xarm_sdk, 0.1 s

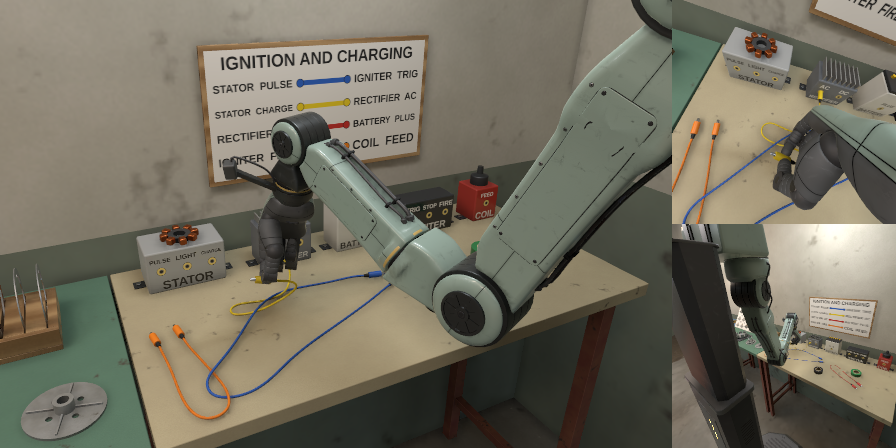R 558 207 81, -34 31 -89, 84 -31 -44, 0, tips 22 43 127, 25 66 130, 8 54 76, -13 51 67. Base. Camera -187 502 562, 79 -45 -42, -49 -87 1
arm.set_servo_cartesian([557.8, 206.8, 80.5, -153.7, -9.0, 65.4])
arm.set_gripper_position(0)
arm.move_thumb(21.9, 43.3, 127.4)
arm.move_index(25.1, 66.4, 130.3)
arm.move_middle(8.2, 53.8, 76.2)
arm.move_ring(-13.3, 50.8, 67.4)
base.move(0.0, 0.0, 0.0)

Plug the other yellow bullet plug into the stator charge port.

arm.set_servo_cartesian([568.9, 214.1, 80.9, -150.5, -9.2, 50.4])
arm.move_thumb(25.7, 67.2, 113.2)
arm.move_index(29.3, 43.2, 113.6)
arm.move_middle(8.2, 53.8, 76.1)
arm.move_ring(-13.3, 50.9, 67.3)
base.move(0.1, 0.0, 0.0)
